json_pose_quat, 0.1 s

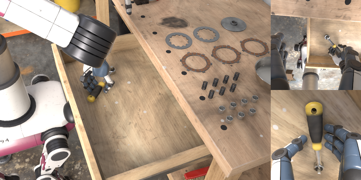R 378 -172 18, 0 0 -100, -71 71 0, 37, tips 0 -29 145, 23 26 147, 0 27 147, -23 27 147. L 531 -12 274, 0 0 -100, 0 -100 0, 126, tips 0 76 145, 23 -74 147, 0 -74 147, -23 -74 147. Camera 199 -941 844, 27 63 -73, 93 -37 3
{"right": {"position": [0.378, -0.172, 0.018], "rotation": [0.001, 0.383, -0.924, 0.002], "gripper": 0.037, "thumb": [0.000, -0.029, 0.145], "index": [0.023, 0.026, 0.147], "middle": [0.000, 0.027, 0.147], "ring": [-0.023, 0.027, 0.147]}, "left": {"position": [0.531, -0.012, 0.274], "rotation": [0.000, 1.000, 0.000, 0.000], "gripper": 0.126, "thumb": [0.000, 0.076, 0.145], "index": [0.023, -0.074, 0.147], "middle": [0.000, -0.074, 0.147], "ring": [-0.023, -0.074, 0.147]}}

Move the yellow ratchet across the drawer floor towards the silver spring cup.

{"right": {"gripper": 0.028, "thumb": [0.000, -0.024, 0.145], "index": [0.023, 0.021, 0.147], "middle": [0.000, 0.021, 0.147], "ring": [-0.023, 0.022, 0.147]}}
